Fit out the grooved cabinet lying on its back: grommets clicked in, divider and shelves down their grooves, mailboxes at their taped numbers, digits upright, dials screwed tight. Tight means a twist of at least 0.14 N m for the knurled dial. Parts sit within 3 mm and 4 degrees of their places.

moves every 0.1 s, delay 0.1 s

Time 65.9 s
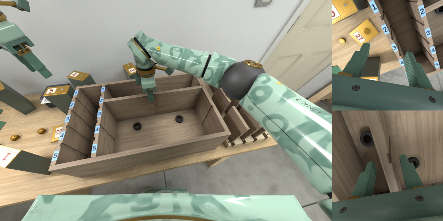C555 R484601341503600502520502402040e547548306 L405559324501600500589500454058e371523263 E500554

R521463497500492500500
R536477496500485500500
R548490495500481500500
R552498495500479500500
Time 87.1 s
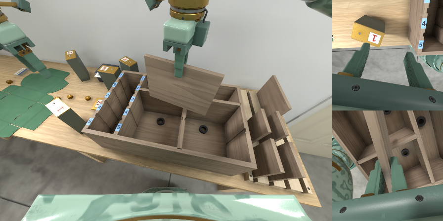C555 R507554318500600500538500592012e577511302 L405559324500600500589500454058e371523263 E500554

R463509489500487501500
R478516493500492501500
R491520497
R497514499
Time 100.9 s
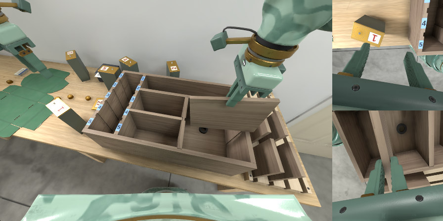C555 R545566303498600501519499598012e615522285 L405559324501600500589500454058e371523263 E500554

R501517500500500501500
R501532500
R504544499
R507550499
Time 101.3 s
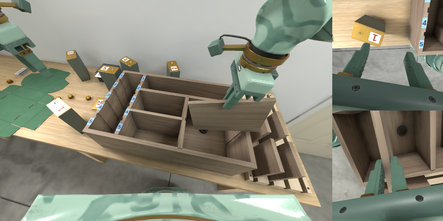C555 R544571303497600502519499598012e616525286 L405559324501600500589499454058e372523264 E500554

R509554498
R509553497
R503500500 B500500500
hold
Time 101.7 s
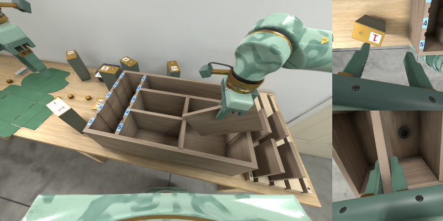C555 R544583303499600501520499598012e615531287 L405559324501600500589499454058e372523263 E500554

hold
hold
hold
R502492500
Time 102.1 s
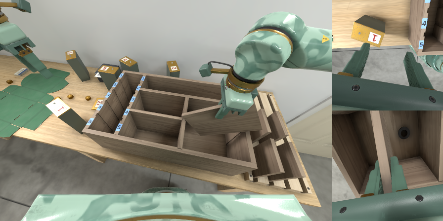C555 R543583303499600501519499598012e615531287 L405559324501600500589500454058e372523263 E500554

R502483500 L501500500
R503477499
R503478498500500501500
R502483500502500507500
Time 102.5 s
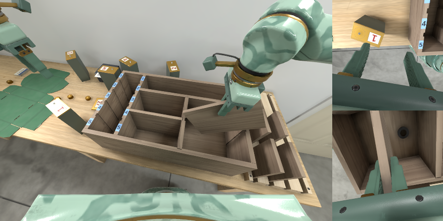C555 R544577303497600501519499598012e615528286 L405559324501600500589500454058e371523263 E500554

R501488500503500513500
R502490499503500516500
R502490499503500517500
R503490500503500517500
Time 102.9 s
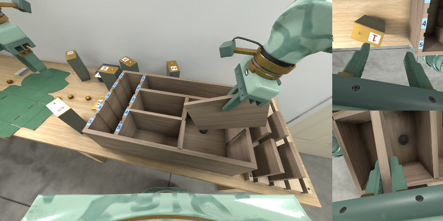C555 R544571303477597505519499598012e625532275 L405559324501600500589500454058e371523263 E500554

R503490500504500517500
R504490499504500517500
R504489498503500516500
R504489499503500516500
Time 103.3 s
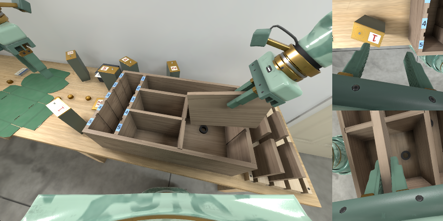C555 R546567303456589510519499598012e631536264 L405559324501600500589499454058e371523263 E500554

R503490500503500516500
R502493499502500510500
hold
R500499500
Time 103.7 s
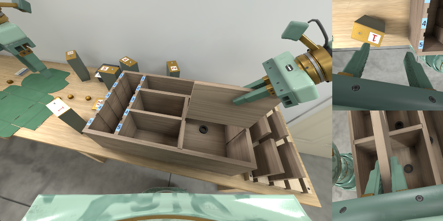C555 R547564303438578513520500598012e636538253 L405559324501600500589500454058e371523263 E500554

hold
R500500499
R500504498
R499509497500500499500
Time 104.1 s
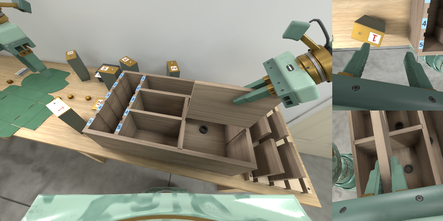C555 R547564303438578513520499598012e636538252 L405559324501600500589500454058e371523263 E500554

R499511497
R500510499
R500509500
R500508499
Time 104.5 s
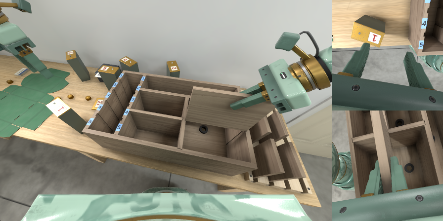C555 R547569302439578513519499598012e636539252 L405559324501600500589500454058e371523263 E500554

R500505499
hold
hold
hold
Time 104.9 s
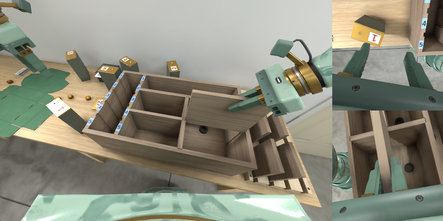C555 R547571302439578513520499598012e636539251 L405559324501600500589500454058e371523263 E500554

R500513500
R500526500
R500533500
R501534500
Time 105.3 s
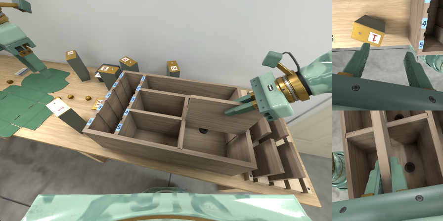C555 R547578302439578512519499598012e637540251 L405559324501600500589500454058e371523263 E500554

R500534500
R500534500501500500500
R500535500
R501533501
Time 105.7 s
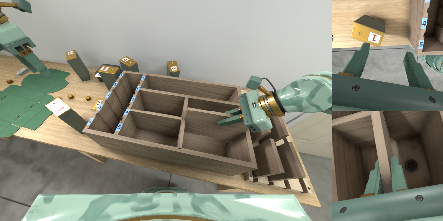C555 R546594302439578513519499598012e636544250 L405559324501600500589500454058e371523263 E500554

R501528501
R500523501
R500515501
R501510501
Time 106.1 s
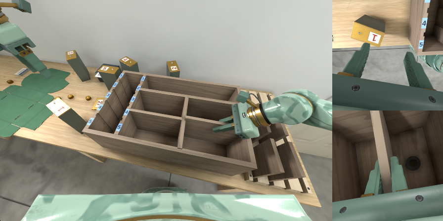C555 R546606302439578513519499598012e636548251 L405559324501600500589500454058e371523263 E500554

R501508501
R500507502e500498503
Re499497504
hold
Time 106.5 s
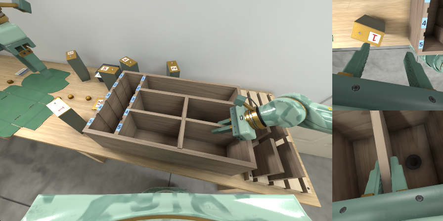C555 R547609302440579513519499598012e636549252 L405559324501600500589500454058e371523264 E500554

hold
R500502501
R500503501500500501528
hold
R500503501500500501500
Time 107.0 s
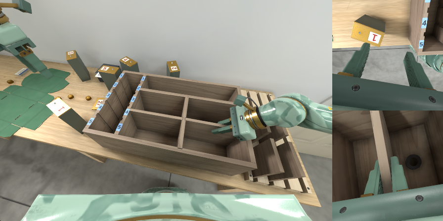C555 R547609302440579513520499598039e636548252 L405559324501600500589500454058e371523264 E500554

R499502501
R499500501
R499489501
R499475500500499501500
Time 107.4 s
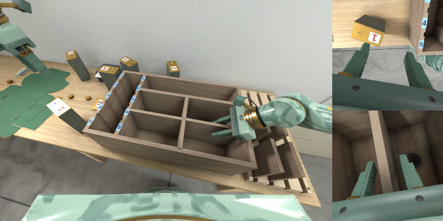C555 R547609302441579513520499598040e636548252 L405559324501600500589500454058e371523263 E500554

R500466498499499497500
R501466498498499491500
R504475497495499480500
R507485497493500469500
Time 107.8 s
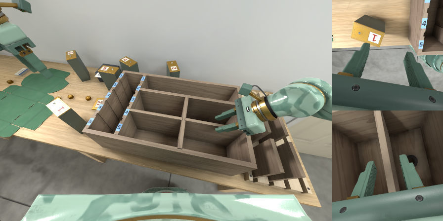C555 R547597302445583512519499598040e636545254 L405559324501600500589500454058e371523264 E500554

R509490498492500463500
R509490498492500463500
R505493499495500476500
R502497499
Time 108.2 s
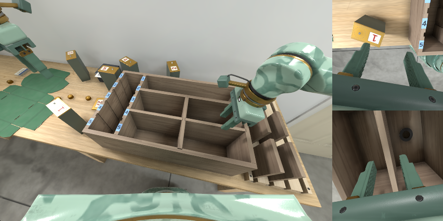C555 R551591301490600502519500598040e624540276 L405559324500600500589500454058e371523263 E500554

hold
hold
hold
hold
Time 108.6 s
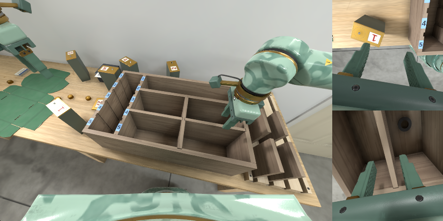C555 R551591301498600501519500598040e621538280 L405559324501600500589500454058e371523263 E500554

R500500500
R500500500
R499500500
hold
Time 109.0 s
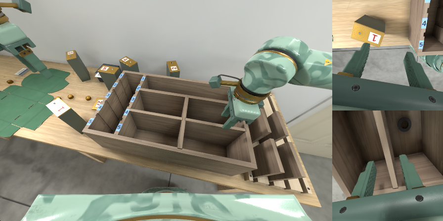C555 R551591302499600500519500598040e621538281 L405559324501600500589500454058e371523263 E500554

hold
hold
B500502499
R500500499 B501509496
B503520492
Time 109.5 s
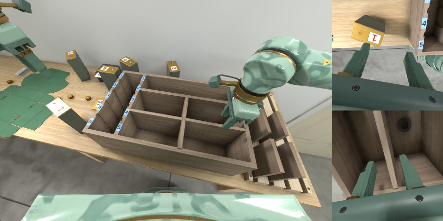C555 R551591302498600500519500598040e621538281 L405559324500600500589500454058e371523263 E500554

B504530488
B506539484
B507546480
B508553477
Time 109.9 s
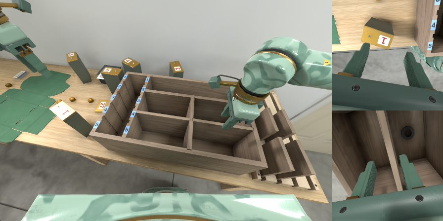C555 R551591301498600501519500598040e618538280 L405559324500600500589500454058e369523265 E500554

B508556476
B509559475
B509560475
B509559475
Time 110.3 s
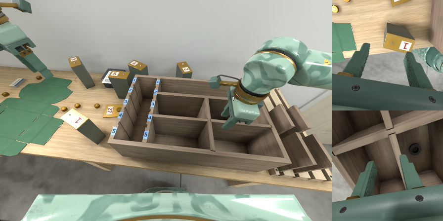C555 R551591301498600501519500598040e621538281 L405559324501600500589500454058e371523263 E500554

B509556476
B508550478
B506544481
B505536485
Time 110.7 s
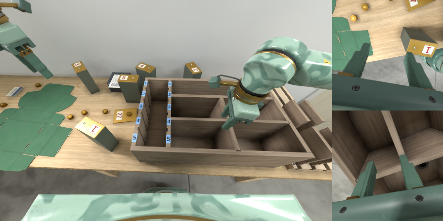C555 R551591301499600500519500598040e621538281 L405559324501600500589499454058e372523263 E500554

B504528488
R501500500 B502517493
B501507497
hold
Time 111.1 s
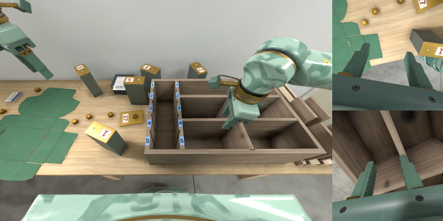C555 R551591301499600500519500598040e622538280 L405560324501600500589499454058e372523263 E500554

hold
hold
hold
hold
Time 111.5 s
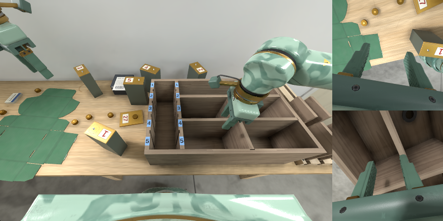C555 R551591302498600500519500598040e621538281 L405559324501600500589500454058e371523263 E500554

hold
R513499503500505500500
R526499507500511500500
R538499509500516500500
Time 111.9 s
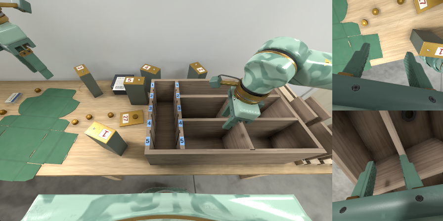C555 R553591302499600500522500598040e622538279 L405559324501600500589500454058e371523263 E500554

R545498511500518500500
R549498512500520500500
R549498512500521499500
R549498512500521499500
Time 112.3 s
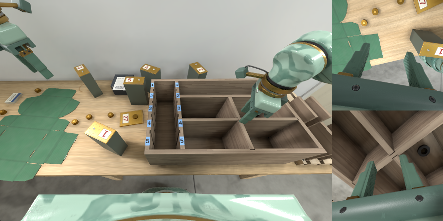C555 R574590308498600501550500587040e633538261 L405559324501600500589500454058e371523263 E500554

R549498513500520499500
R550498513500520499500
R550498513500521499500
R549498513500521500500
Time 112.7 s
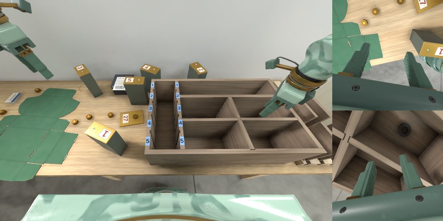C555 R593590312499600501571500570040e636538254 L405559324501600500589500454058e371523263 E500554

R549498513500520500500
R549498514500520499500
R549498514500520499500
R549498513500521499500
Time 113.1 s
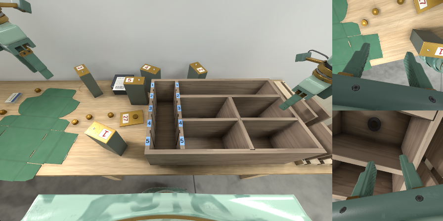C555 R617589319499600500591501542040e637538249 L405559324501600500589500454058e371523263 E500554

R549499513500521499500
R546499513500519499500
R541498512500517499500
R532498510500514499500
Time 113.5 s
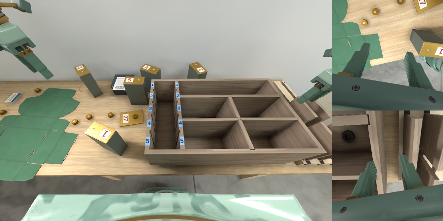C555 R635589323499600500599501517040e636538251 L405559324501600500589500454058e371523263 E500554

R522499507501509499500
R511499504501505499500
hold
R500499501500500500500
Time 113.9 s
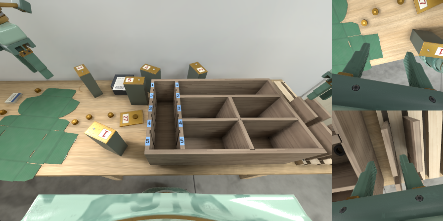C555 R646589326500600500600500501040e635538254 L405559324501600500589500454058e371523263 E500554

hold
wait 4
R500499500
hold
hold
